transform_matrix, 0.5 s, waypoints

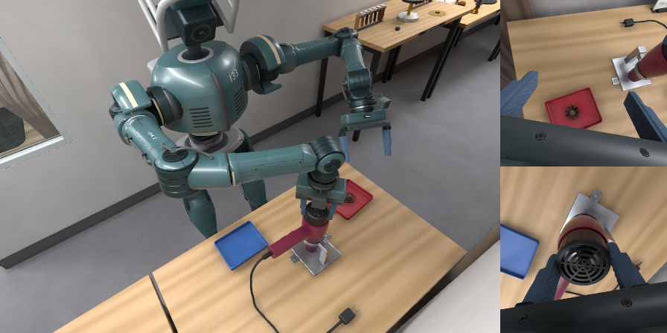R 492 55 192, 0 1 -100, 76 65 1, 58. L 453 279 235, 59 -30 -75, -45 -89 0, 110. Base. Camera 765 -289 812, -60 35 -72, 56 82 -7
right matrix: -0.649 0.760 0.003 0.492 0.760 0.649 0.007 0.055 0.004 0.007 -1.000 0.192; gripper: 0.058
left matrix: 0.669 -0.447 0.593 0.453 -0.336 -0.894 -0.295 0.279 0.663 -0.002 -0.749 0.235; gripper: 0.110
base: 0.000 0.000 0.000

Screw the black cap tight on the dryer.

right matrix: 0.180 0.984 -0.004 0.494 0.984 -0.180 0.007 0.056 0.006 -0.005 -1.000 0.192; gripper: 0.048
left matrix: 0.670 -0.447 0.592 0.453 -0.336 -0.894 -0.296 0.280 0.662 -0.001 -0.749 0.234
